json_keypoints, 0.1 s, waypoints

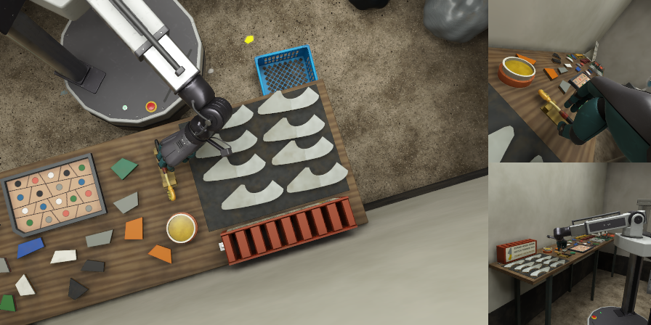R 508 -341 880, -6 -24 -97, -52 -82 23, 28, tips 15 26 122, 21 69 123, 4 69 123, -12 69 119, -28 72 108. Base. Camera 727 -357 2144, -4 8 -100, 90 44 0
{"arm": {"points": [515.7, -312.8, 996.9, 521.1, -321.2, 874.9, 495.8, -360.9, 886.1], "thumb": [15.4, 25.6, 122.0], "index": [21.2, 68.9, 123.3], "middle": [4.1, 69.1, 122.8], "ring": [-12.5, 69.3, 119.4], "little": [-27.8, 71.7, 107.5]}, "base": [0.0, 0.0, 0.000]}

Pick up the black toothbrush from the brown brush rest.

{"arm": {"points": [491.2, -329.5, 986.5, 491.6, -341.2, 864.6, 461.8, -377.4, 877.7], "thumb": [15.4, 25.6, 122.1], "index": [21.2, 68.8, 123.3], "middle": [3.4, 69.5, 123.2], "ring": [-12.5, 70.0, 119.4], "little": [-27.7, 71.9, 107.3]}, "base": [0.4, 0.5, 0.000]}
